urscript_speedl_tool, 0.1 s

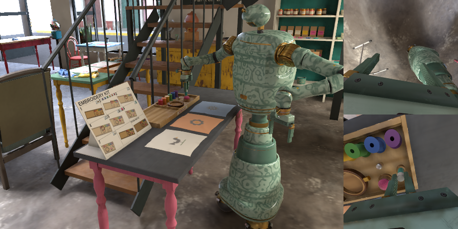R 98 603 2163, 0 100 1, 47 -1 88, 18. L 531 630 1377, 0 100 0, -48 0 88, 110. Base. Camera 1520, -1 35 94, 100 2 0

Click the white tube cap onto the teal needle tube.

speedl(in_tool([0.006, -0.005, 0.012, 0.00, 0.00, 0.00]), a=5) # right
rq_move(235) # right
speedl(in_tool([0.000, 0.000, 0.000, 0.00, 0.00, 0.00]), a=5) # left
rq_move(0) # left
set_base([0.000, 0.000, 0.00])
